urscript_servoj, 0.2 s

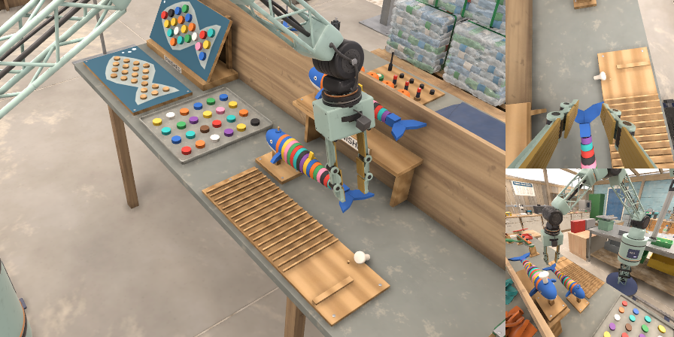R joints 44 51 81 -18 43 102, 667 -709 149, -7 -23 -97, -73 67 -11, 52. Torso joints 187. Base. Camera -339 -918 1027, 70 33 -63, 43 -90 0
servoj([0.7618, 0.8932, 1.4089, -0.3228, 0.7557, 1.7883])
rq_move(180)
set_torso([0.187])
set_base([0.000, 0.000, 0.0000])

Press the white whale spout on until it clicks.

servoj([0.7982, 0.8727, 1.4402, -0.2760, 0.7083, 1.8816])
set_base([0.000, 0.000, 0.0001])
